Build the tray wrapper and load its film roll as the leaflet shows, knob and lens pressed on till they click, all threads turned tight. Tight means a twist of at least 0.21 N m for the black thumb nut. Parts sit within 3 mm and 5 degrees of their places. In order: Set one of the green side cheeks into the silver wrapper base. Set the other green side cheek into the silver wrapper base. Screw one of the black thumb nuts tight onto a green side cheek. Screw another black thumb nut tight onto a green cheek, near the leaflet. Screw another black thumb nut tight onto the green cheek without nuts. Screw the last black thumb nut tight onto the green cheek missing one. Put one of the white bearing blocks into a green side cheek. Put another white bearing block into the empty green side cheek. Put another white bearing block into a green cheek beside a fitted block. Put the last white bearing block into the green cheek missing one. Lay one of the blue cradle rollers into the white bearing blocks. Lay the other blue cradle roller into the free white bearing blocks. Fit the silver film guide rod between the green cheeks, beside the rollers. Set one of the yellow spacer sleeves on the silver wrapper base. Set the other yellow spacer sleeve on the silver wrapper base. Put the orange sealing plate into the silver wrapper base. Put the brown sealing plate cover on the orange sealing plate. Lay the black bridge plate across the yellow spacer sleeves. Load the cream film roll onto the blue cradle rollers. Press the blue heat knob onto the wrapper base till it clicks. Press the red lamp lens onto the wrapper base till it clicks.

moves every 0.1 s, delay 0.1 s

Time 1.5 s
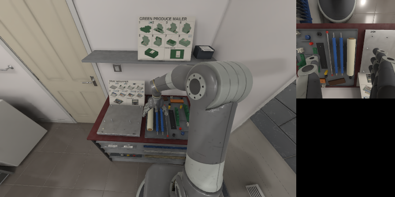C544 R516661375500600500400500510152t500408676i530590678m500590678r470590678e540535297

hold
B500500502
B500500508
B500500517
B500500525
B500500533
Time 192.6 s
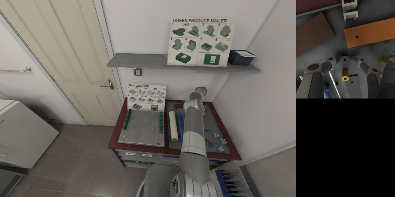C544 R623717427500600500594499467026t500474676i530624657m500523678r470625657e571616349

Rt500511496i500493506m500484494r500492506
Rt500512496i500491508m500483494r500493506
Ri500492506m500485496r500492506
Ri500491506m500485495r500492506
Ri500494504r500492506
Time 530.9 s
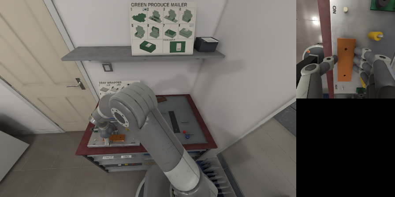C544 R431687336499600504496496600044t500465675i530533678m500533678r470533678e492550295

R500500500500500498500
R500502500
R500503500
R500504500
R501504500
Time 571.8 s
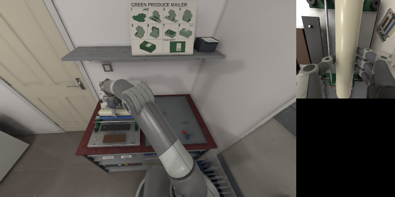C544 R433672386500600500497500600052t500461675i530537678m500537678r470537678e492566315

R500502499
R500503499
R500503500
hold
R501500500
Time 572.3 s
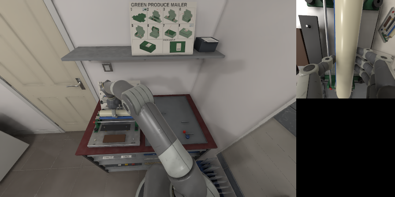C544 R433674386501600500496500600052t500461675i530537678m500537678r470537678e492567316

hold
hold
R500498500
R499497500
R499498500
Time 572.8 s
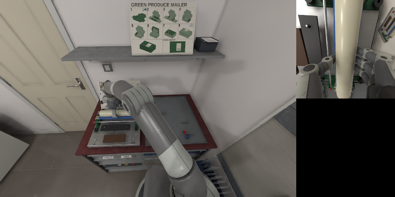C544 R433674386501600500496500600052t500461675i530537678m500537678r470537678e492567316

hold
R500499499
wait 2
R500500500t500511498i500494499m500494499r500493499
Rt500504500i500498500m500498500r500498500
Rt500499500i500501500m500501500r500501500
Rt500498500i500502500m500502500r500502500
Rt500497500i500503500m500503500r500503500
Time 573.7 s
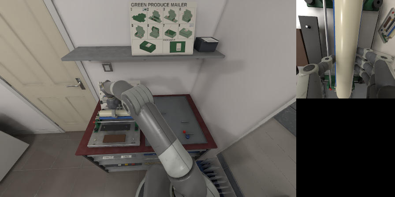C544 R433674386500600500496500600056t500459676i530538678m500538678r470538678e491567316

Rt500496500i500504500m500504500r500504500
Rt500495500i500505500m500505500r500505500
hold
hold
hold
R501498500i500501500
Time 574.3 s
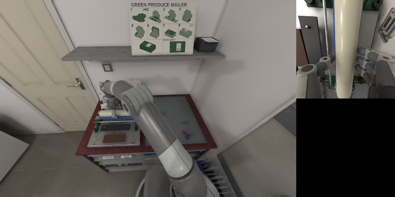C544 R433675386500600500497500600066t500454676i530543678m500543678r470543678e491567316

R501489500
R500479500
R500474500
R500475500
R500485500500500500500
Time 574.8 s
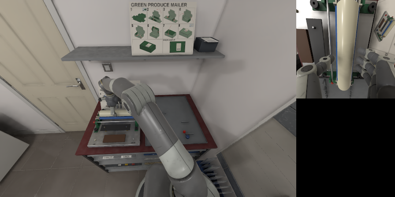C544 R433666386500600500497500600066t500454676i530544678m500543678r470544678e493564315

hold
R500500499
hold
Ri500501500m500501500r500501500
Rt500493503i500511502m500507502r500512501
Rt500478505i500534501m500522504r500535501
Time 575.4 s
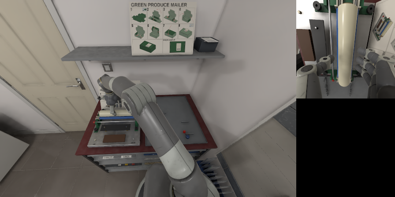C544 R433663385500600500497500600066t500454676i530544678m500544678r470544678e493563314

Rt500463502i500565488m500536501r500561490
Rt500461498i500558484m500535498r500563480
Rt500474496i500538484m500526496r500545479
Ri500521486m500513497
Rt500494498i500512490r500509493
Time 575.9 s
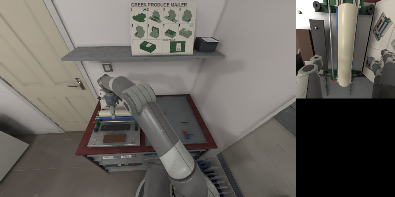C544 R433663385500600500497500600149t500413678i530612667m500585679r470616664e493563314

hold
R501499500t500502499m500496500
R506495499500498500500t500512500m500488500
R513491497500497500500m500488500
R522490494500496500500t500509499m500489500e512482490
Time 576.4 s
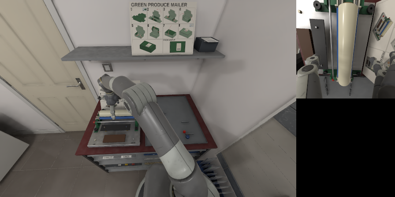C544 R434662385500600500495500600148t500413677i530624657m500584679r470625657e494562313

R530492491500494500500t500508499m500489500
R537495489500492500500t500507499m500489499
R542496489500491500500t500507499m500489499
R544497488500491500500t500507500m500489500
R544498487500490500500t500507500m500487500
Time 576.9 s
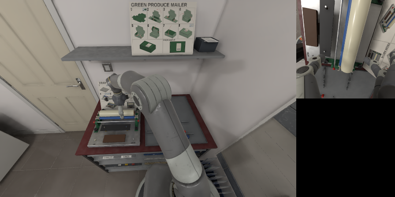C544 R451659381500600501482499598116t500426676i530624657m500566678r470625657e505550307

R544498487500490499500t500508500m500487500
R544499488499490499500t500509500m500488500
R544500488499490499500t500510500m500488500
R544500488500489500500t500510500m500488500
R544499487500489500500t500510500m500488500
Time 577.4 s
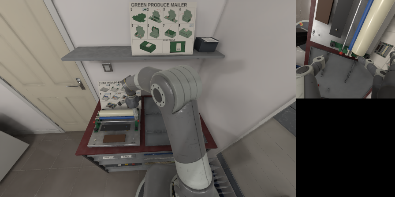C544 R476658374500600501463499593087t500437676i530624657m500547678r470625657e519539299

R545499487499489499500t500510500m500488500
R544500488499489499500t500509500m500495500
R544500488500489499500t500511500m500495500
R544500487500488500500t500511500m500497500
R544500487500488500500t500512500
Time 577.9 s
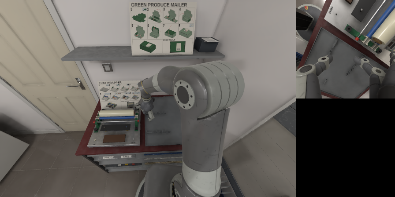C544 R501658367499600502444498583060t500450676i530624657m500534678r470625657e531533290

R544500488500488499500t500512500
R543500488499489499500t500502499i500500501m500496499r500499500
R544500488499489500500t500505498i500498502m500488497r500497503
R545500488500488500500t500502500i500500501m500499500r500500499
R544500487500488499500t500508499i500497502m500494499r500498502
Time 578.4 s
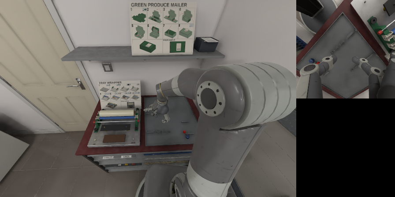C544 R525658360498600501426498567042t500462675i530625656m500527677r470624658e540529281

R543499487500489499500t500502501i500503497m500506502r500501499
R544500488500489499500t500502500i500505496r500505496
R544501488500489500500i500503497r500504496
R544503488499489500500i500504496r500502498
R543506488499489499500i500502498
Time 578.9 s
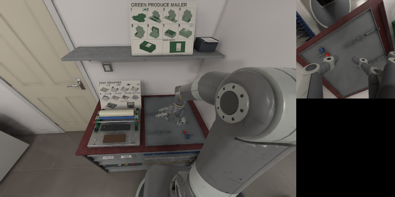C544 R550658353498600502413497549040t500466676i530623658m500530678r470624657e545527275

R543510488500489499500m500501500
R541514489500489499500
R539520489500490499500
R535527490500491500500
R528532493500491500500
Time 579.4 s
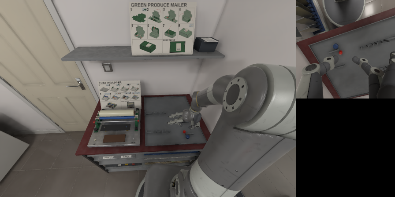C544 R573665347498600501404497529041t500466675i530625657m500531678r470625657e550528278

R521535495500491499500
R513534496500493499500
R506530498500494500500
R502523499501496500500
R501517500501498499500
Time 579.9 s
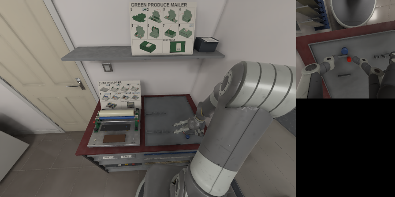C544 R583683344497600500401497514041t500466675i530625656m500531678r470625657e558534293

R500509499e499504508
hold
R500499500500500500500
R500499500
R500501500
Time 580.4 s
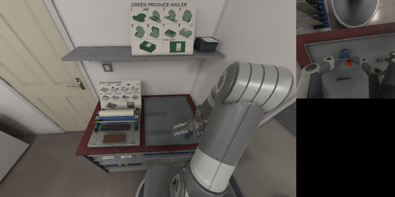C544 R584688344498600500401497512041t500466675i530625656m500531678r470625657e559536297

R499506500
R499510500
R500513500500499500500
R500514500
R500513500
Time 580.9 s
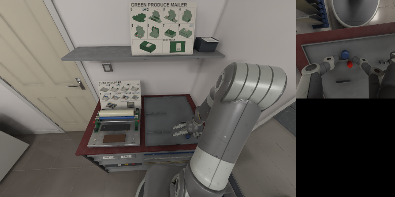C544 R584692344497600500401497512041t500466675i530625656m500531678r470625657e560538300

R500510500
R500507500
R500505500
hold
hold
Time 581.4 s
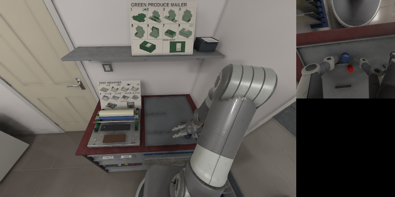C544 R583697344497600500401497511041t500466675i530625656m500531678r470625657e562540304

R500500500t500503501m500495500
Rt500511501m500489500
Rt500511500
Rt500507498i500498502m500491497r500498502
Rt500513495i500493506m500479492r500493506
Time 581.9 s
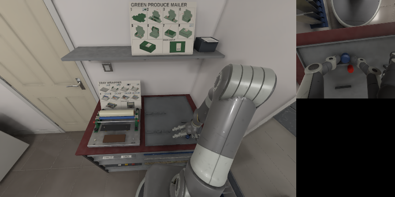C544 R583697344497600500401497511027t500473676i530625656m500524679r470625657e562540304

Rt500521491i500493506m500466484r500493506
Rt500523491i500492506m500465484r500492506
Rt500523491i500492506r500492506
Ri500492506m500466484r500492506
Ri500492505r500492505
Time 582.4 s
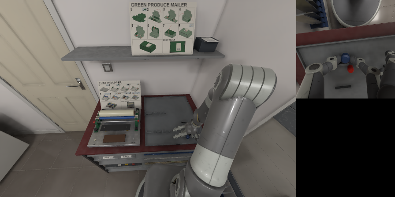C544 R584697344497600500401497511023t500475675i530615664m500521677r470615665e562540304

Ri500492505r500492505
R500498500i500492505r500492505
R500491500i500492505r500492505
R498482500500499500500i500492505r500493504
R490475499500496500500
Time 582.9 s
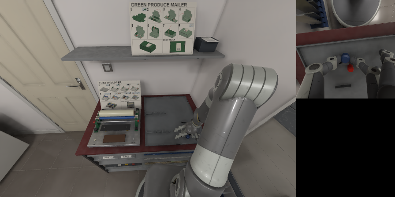C544 R583696344498600500401498511023t500475675i530603672m500521677r470603673e562540303

R481472498500493500500
R468475498500490500500
R458480497500489500500i500501499r500498501
R453486497499489500500
R451492497499488501500
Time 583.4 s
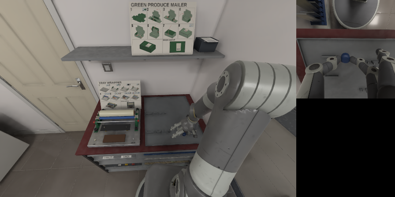C544 R570682343498600501400498497023t500475675i530598676m500521677r470599675e552532289

R451496497500487501500i500498501
R451497497500487501500
R450498497500487501500
R450500497500486501500
R451500497500486501500
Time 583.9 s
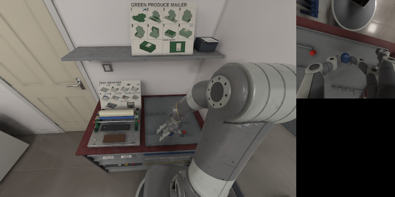C544 R542679341498600500404498473023t500475675i530597676m500521677r470597676e545530284

R451500497500486500500
R450500497500486500500
R450500497500487501500
R451500497500487501500
R451500497500487501500e483504508
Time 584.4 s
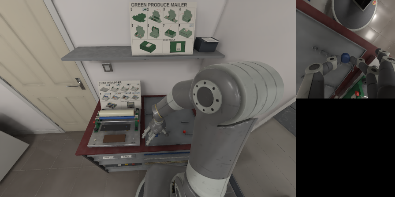C544 R515680339498600499415498448023t500475675i530597676m500521677r470597676e538530286

R450501496499487501500e482505509
R450502496499488501500e482507511
R452503497500489501500
R455504498500489501500
R460507498500491501500
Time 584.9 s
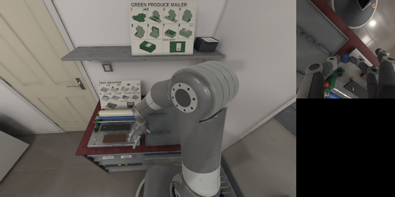C544 R487680337498600498430497429023t500475675i530597676m500521677r470597676e527534291

R468509498500493501500
R481510498500495501500
R492511499
R498507500
hold
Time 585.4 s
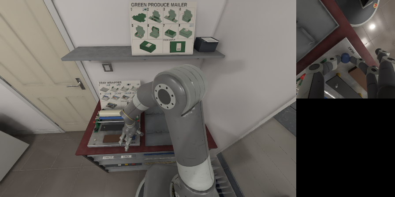C544 R472686336498600497439497421023t500475675i530597676m500521677r470597676e519538298

hold
hold
hold
R500501500501500500500
R500501501
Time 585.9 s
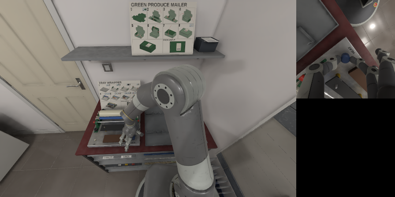C544 R472686336498600498438497421023t500475675i530597676m500521677r470597676e519539298

R500503501501500501500
R501505501
R501505500500500500500
R500505500
R500505500
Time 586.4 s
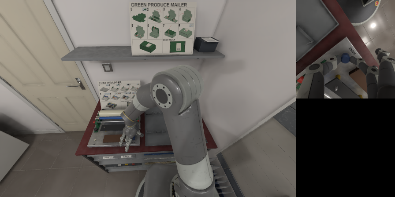C544 R472688336497600499439497421023t500475675i530597676m500521677r470597676e519539299

R500505500
hold
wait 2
Rt500527488m500459478r500499500
Rt500528487m500458477
R500501500r500499500
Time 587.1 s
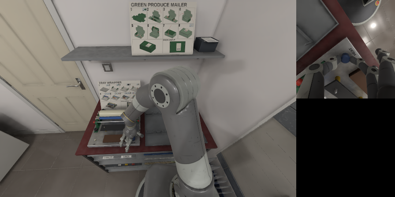C544 R472690336497600499439497421023t500475675i530597676m500521677r470597676e518540300

R500502500m500457477r500498500
R500502500
R501503500
R501504500
R500505500
R500506500
hold
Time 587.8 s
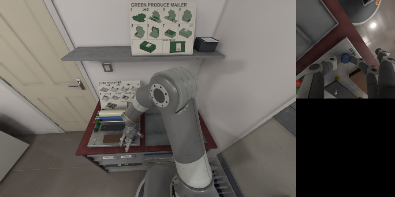C544 R472691336497600499439497421022t500476675i530597676m500522677r470594676e517541301

hold
R501506500
R501507500
R500509500
R500510499
